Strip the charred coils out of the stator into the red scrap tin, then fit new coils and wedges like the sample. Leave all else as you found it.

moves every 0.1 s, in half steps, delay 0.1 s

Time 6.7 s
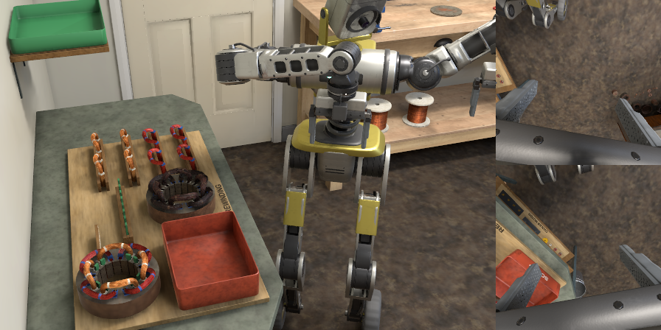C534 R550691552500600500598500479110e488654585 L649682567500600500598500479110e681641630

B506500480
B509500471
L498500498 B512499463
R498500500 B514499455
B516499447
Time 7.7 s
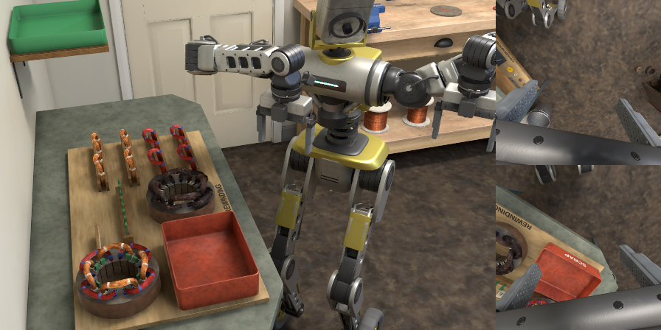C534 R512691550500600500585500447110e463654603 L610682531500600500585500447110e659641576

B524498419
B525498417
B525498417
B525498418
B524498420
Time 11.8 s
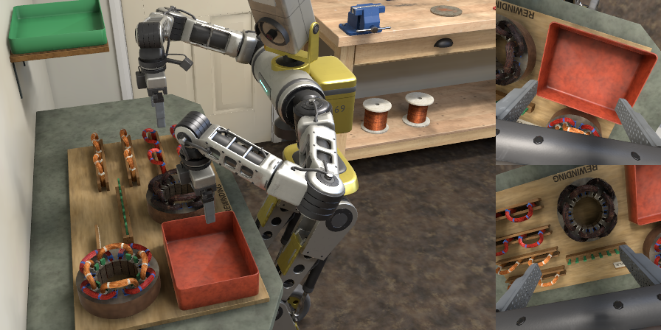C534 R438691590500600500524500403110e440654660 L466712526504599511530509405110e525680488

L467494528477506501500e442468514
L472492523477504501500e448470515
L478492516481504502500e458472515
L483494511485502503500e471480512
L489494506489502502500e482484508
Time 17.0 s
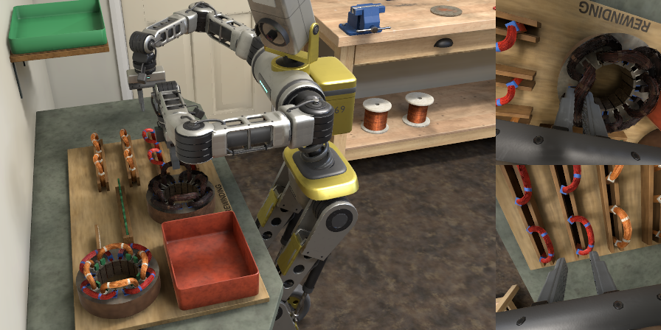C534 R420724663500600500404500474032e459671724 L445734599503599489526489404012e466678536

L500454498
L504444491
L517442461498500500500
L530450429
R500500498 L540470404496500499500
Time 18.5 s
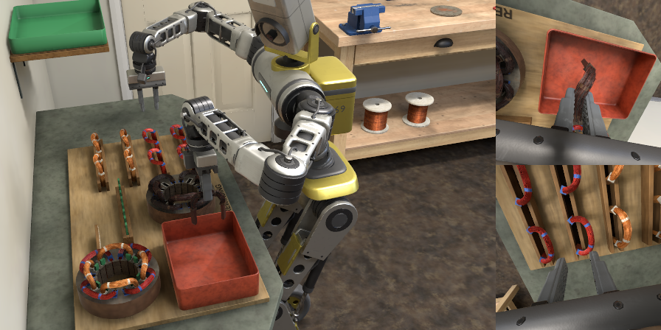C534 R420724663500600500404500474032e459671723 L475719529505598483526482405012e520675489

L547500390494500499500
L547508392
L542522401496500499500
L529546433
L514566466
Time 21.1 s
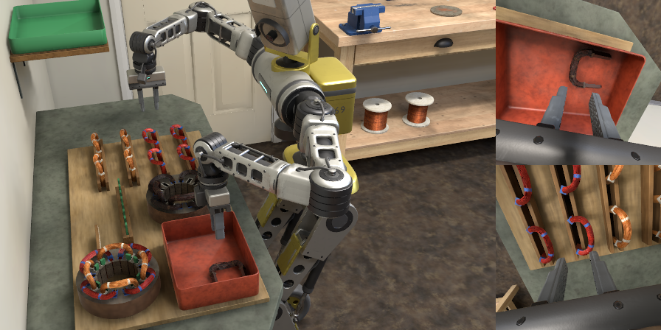C534 R420724663500600500404500474032e459671723 L475732525503599489526489404032e528679487

R500500500 L446502605515500505500
L446500603517500506500
L448500603518500504500
L449500599516500503500e414496536
L453500592515500505500
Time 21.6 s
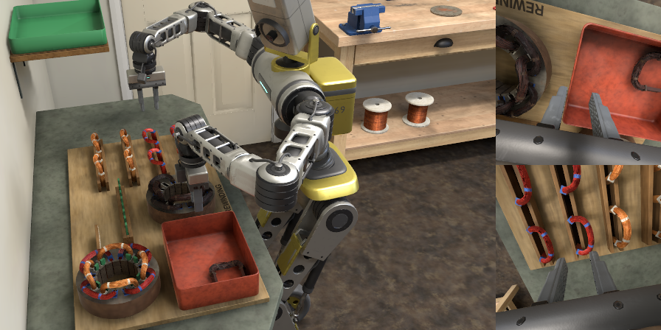C534 R420724663500600500404500474032e459670723 L461732553500600504526503403032e503679495

L462506571511500505500
L475518546507500504500
L487520522
L496510507502500500500
hold
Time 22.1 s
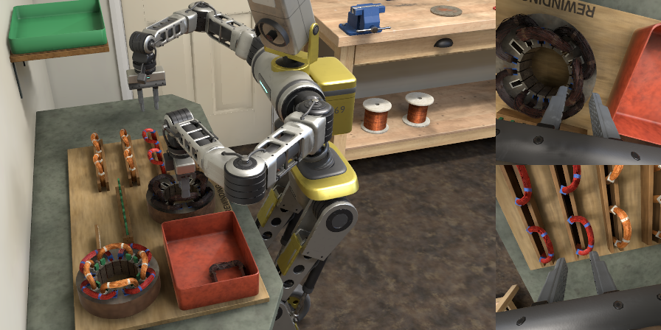C534 R419724663500600500404500474032e459670723 L453735566497599511526511404032e494681500

hold
hold
L500516500
L499532504
L499536504
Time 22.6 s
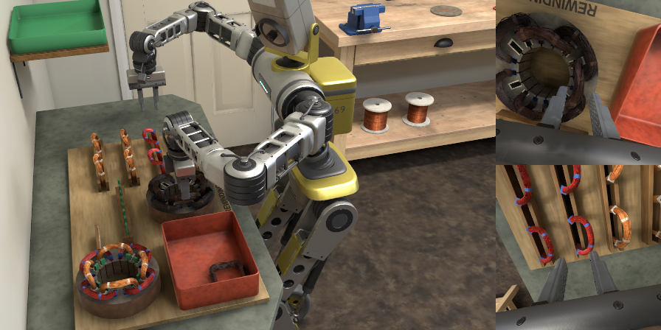C534 R420724663500600500404500474032e459670723 L453738567498599511526511404032e494682500

L497530503
L498520502
L500510500
hold
hold
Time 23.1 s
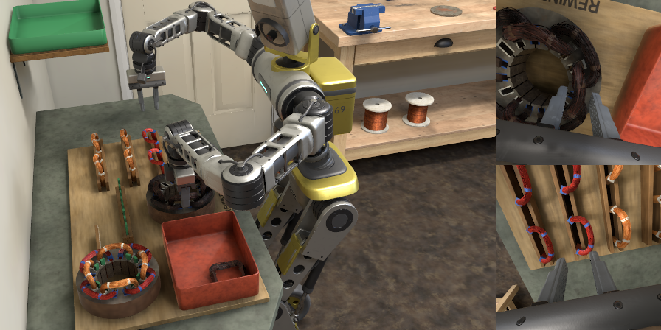C534 R420724663500600500404500474032e459670723 L453743567498599511526511404032e493685500

L500500500500500500468
hold
hold
L500500500
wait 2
L500486500
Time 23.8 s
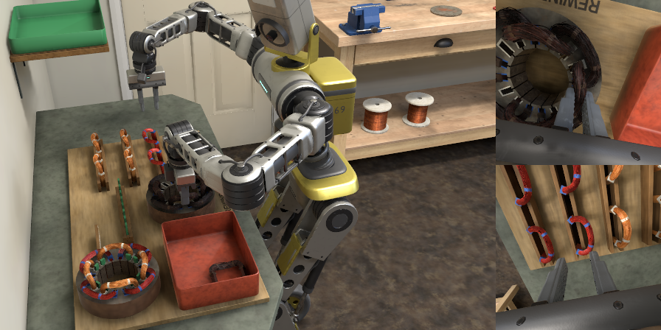C534 R419724663500600500404500474032e459670723 L453743567498599511526511404012e493685500

L500470500
L500462500
L500462500
L500462500
L500462498e502478498
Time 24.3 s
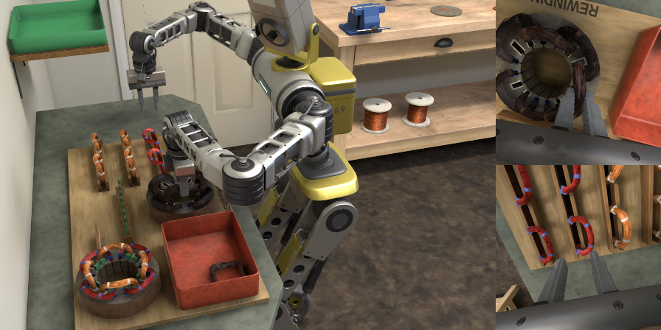C534 R419724663500600500404500474032e459670723 L453733567498599511526511404012e493681500

L502454492e507474495
L505446479502500500500e521476486
L510454445504500501500e554486467
L518470410504500501500e584494455
L524486391506500501500
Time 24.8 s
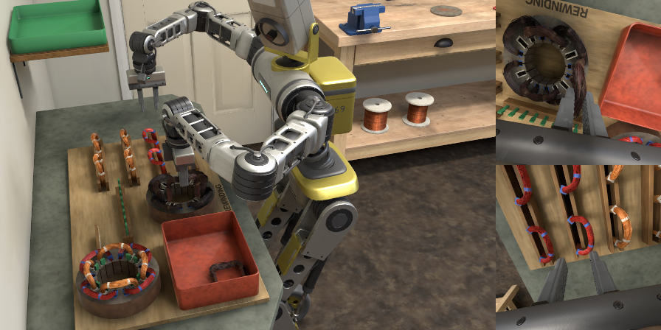C534 R420724663500600500404500474032e459671723 L455723556497599513526514404012e504676494

L524496384506500501500
L526502383504500501500
L524500382504500501500
L524500384506500501500
L523506388506500501500
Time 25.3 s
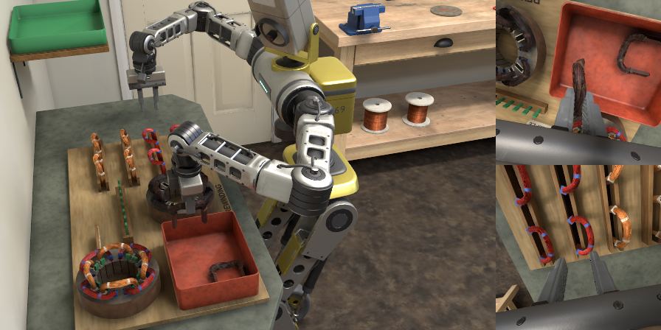C534 R420724663500600500404500474032e459670723 L462722525496598519526520405012e530679487

L519530406
L513554431502500502500
L508568463
L503568488
L500560500
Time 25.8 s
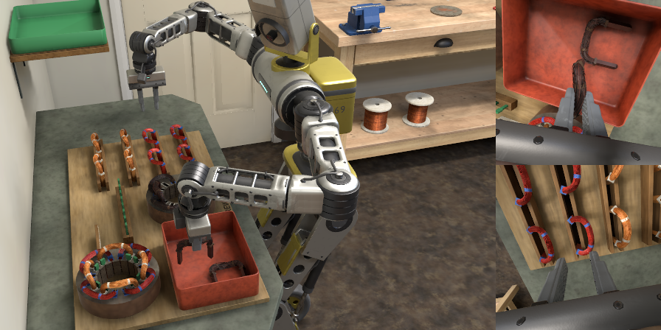C534 R420724663500600500404500474032e459670723 L465737509494598521525522406012e540682487

L500548502
L500526500
hold
hold
hold
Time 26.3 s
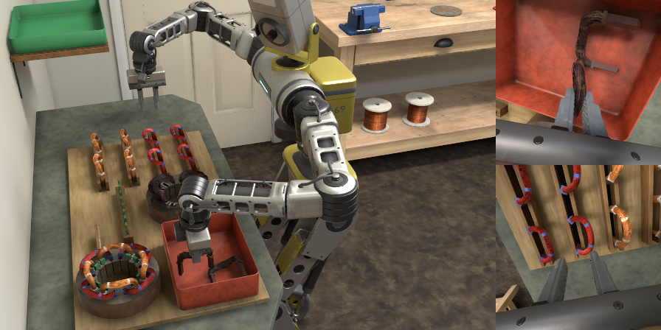C534 R420724663500600500404500474032e459670723 L465741509494597521526522406012e539683487

L505510503498500498520
hold
hold
L500498500
L498486500
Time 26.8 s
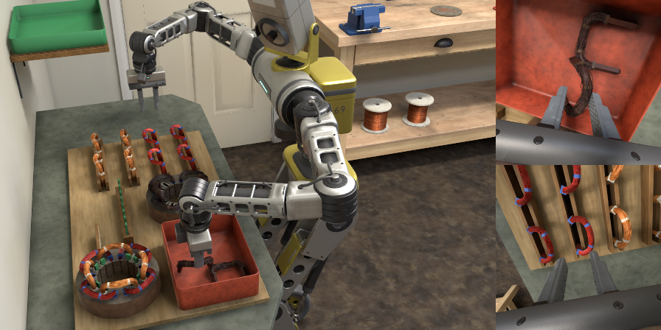C534 R420724663500600500404500474032e459670723 L465742509495598521526522406032e539683487

L498462500
L492450517500512500500
Re500500500 L479452547498530500500e459488499
L465468576496550499500
L454486598496564499500
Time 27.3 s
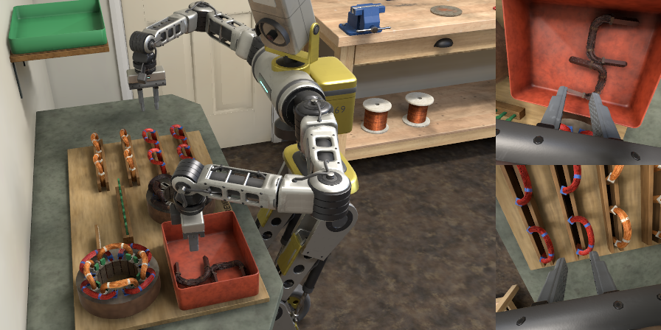C534 R420724663500600500404500474032e459670723 L460732521500598520500520402032e531681487

L451498610496570501500
L449502610496572501500
L449500610498572502500e380498541
L447500609497572503500e384494554
L447500609497572503500e387496565
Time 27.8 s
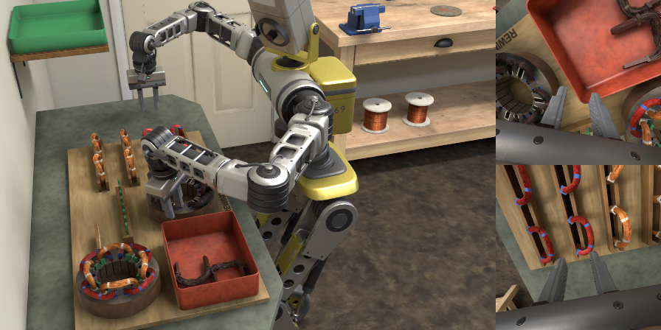C534 R420724663500600500404500474032e459670723 L446732551510599512438516423032e499681497

L447500609497570503500e393496577
L448500607497568505500e404496583
L450500604499566506500e415498588
L459506585499556504500e436500578
L473518556500536502500
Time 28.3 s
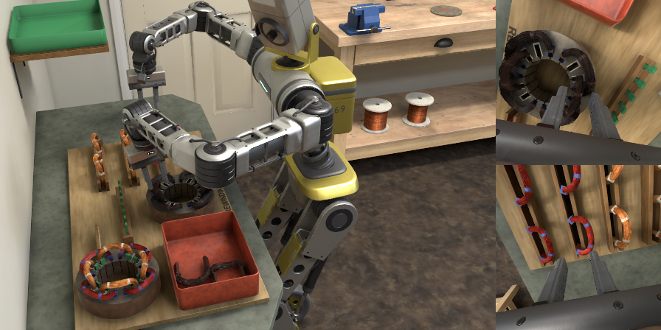C534 R419724663500600500404500474032e459670723 L434733576512599503406512469032e475680518

L486520528502518502500
hold
hold
L500500500500500500500
hold
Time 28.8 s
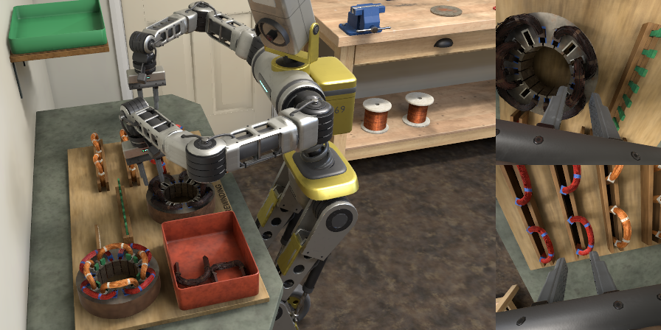C534 R420724663500600500404500474032e459670723 L432735579511599503404512474032e473681522

hold
L502516498
L504530499
L506536499
L504532501
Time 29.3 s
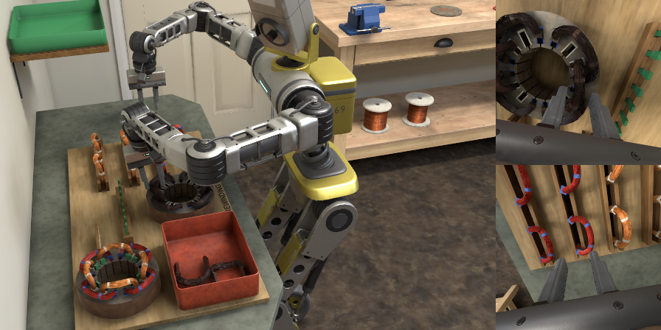C534 R419724663500600500404500474032e459670723 L433740578512599503404512474032e473684521

L502520500
L502510500
hold
hold
L498500500500500502468
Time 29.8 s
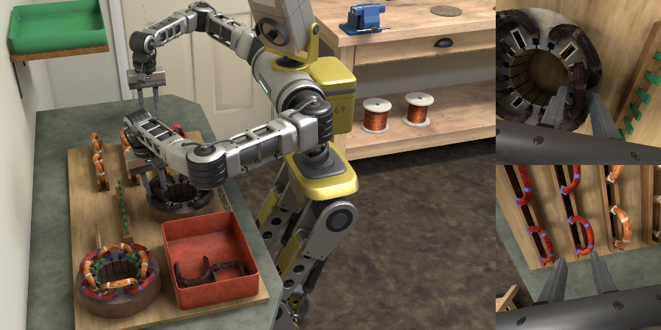C534 R420724663500600500404500474032e459670723 L434743579511599503404512474032e473686521

hold
hold
hold
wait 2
L500486500
L500470500
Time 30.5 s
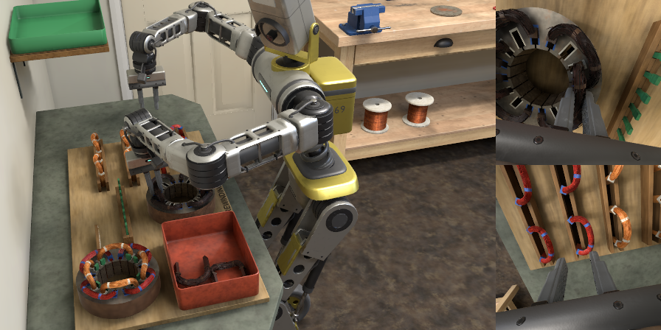C534 R419724663500600500404500474032e459670723 L433741579511599503404511474012e473685521

L500462500
L500464500
L500464500
L500462498
L503454497
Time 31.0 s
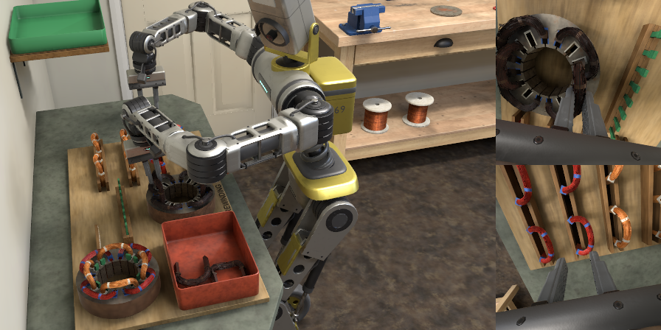C534 R419724663500600500404500474032e459670723 L433732578511599503404511474012e473681521

L509444488500500498500e506466493
L528448459501500496500
L546460430501500494500
L559478411501500494500
L562492403501500494500
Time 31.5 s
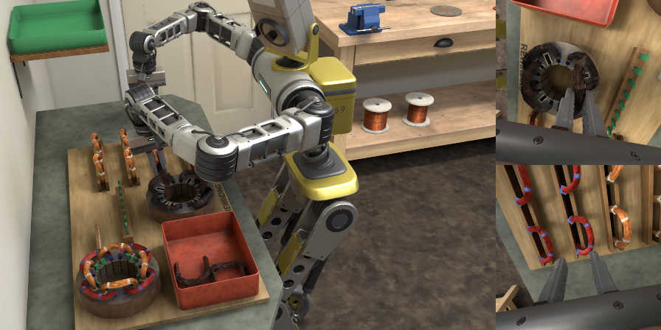C534 R420724663500600500404500474032e459671723 L442721565513599504404514474012e483676510

L565500400502500492500
L567500400502500492500e590504434
L565504400502500492500e593504443
L562512405502500492500e590504454
L546538430e568514470
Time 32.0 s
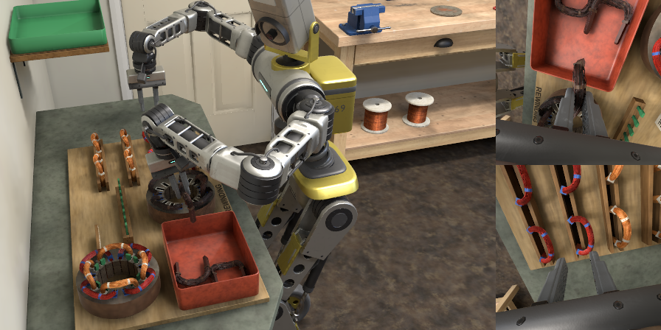C534 R420724663500600500404500474032e459670723 L461723536520598506406521474012e506678493

L528562459499502496500
L512572482
L503568495
L500558500
L500546502
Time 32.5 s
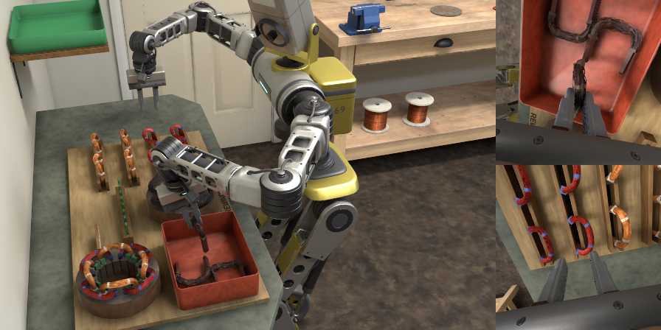C534 R419724663500600500404500474032e459671723 L463739533521598505406522475012e512684491

L500526500
hold
hold
L498500500500500502520
hold
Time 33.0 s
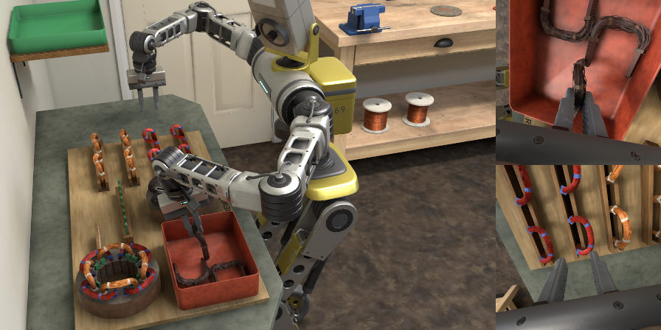C534 R420724663500600500404500474032e459671723 L463742533521598506406522475027e512685491

hold
hold
L500496500
L500478500
L501460504
L501452525499500504500
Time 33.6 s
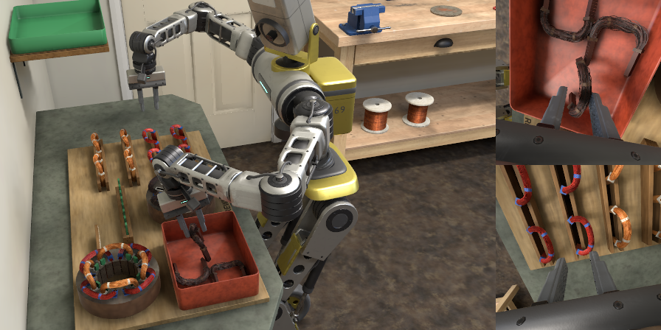C534 R419724663500600500404500474032e459671723 L463739533521598505406522475032e512684491

L501456549498500508500
L503474579497500514500
L505490599496500518500e451488520
L504500610496500518500
L504502610496500518500
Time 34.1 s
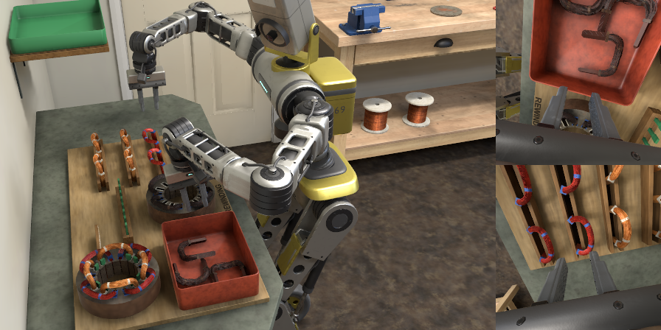C534 R420724663500600500404500474032e459670723 L464732555508600502404508474032e502681495

L504502610496500518500
L504500610496500520500
L504498603496500518500
L504500591497500516500
L503512562498498510500
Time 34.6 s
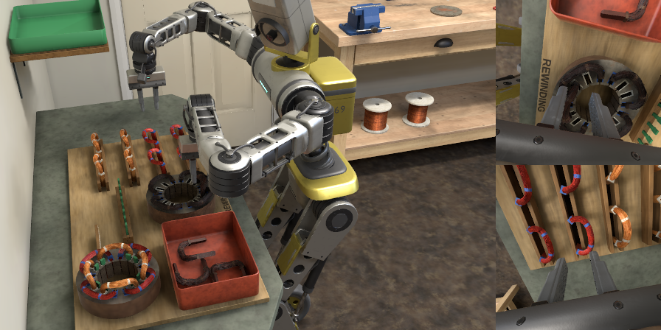C534 R420724663500600500404500474032e459670723 L465732580493600498404493475032e480680512

L502520535499498506500e472502533
L501516515
hold
hold
hold
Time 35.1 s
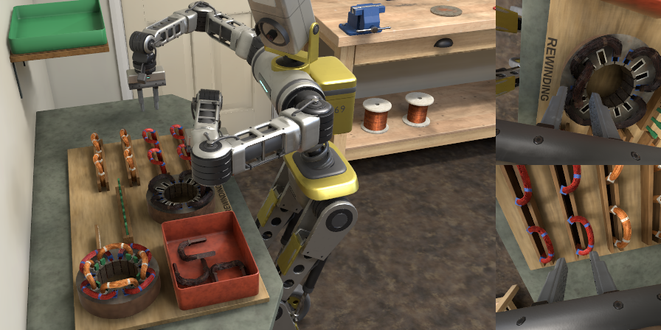C534 R420724663500600500404500474032e459670723 L466735587489599497404489474032e476680517

L498516500
L496532499
L494536499
L496530499
L498520500
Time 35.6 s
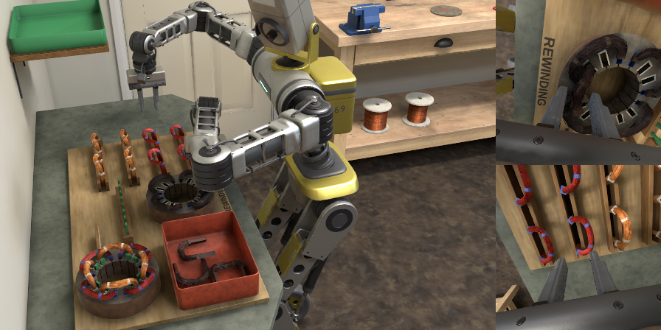C534 R420724663500600500404500474032e459670723 L465742587489599497404489474032e476684517

L500510500
hold
hold
L500500500500500500468
hold
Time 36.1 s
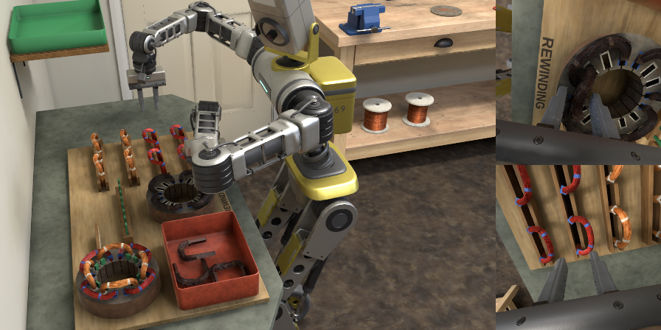C534 R420724663500600500404500474032e459670723 L465743587489599497404489474013e476685517

hold
hold
hold
hold
L500484500
L500468500
